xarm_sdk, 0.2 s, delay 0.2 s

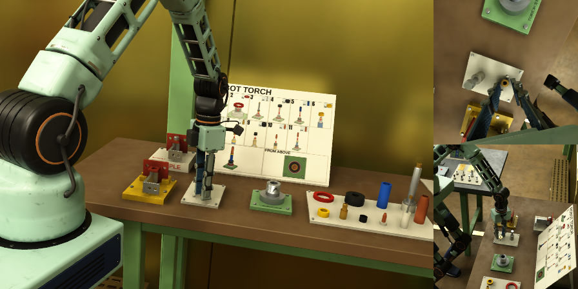R 529 -38 35, 0 0 -100, -64 -77 0, 29. Camera -369 -448 472, 88 37 -30, 41 -91 9
arm.set_servo_cartesian([528.9, -38.4, 35.3, 179.9, -0.2, -39.7])
arm.set_gripper_position(181)

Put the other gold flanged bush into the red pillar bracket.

arm.set_servo_cartesian([529.1, -38.5, 34.1, 180.0, -0.3, -39.7])
arm.set_gripper_position(58)
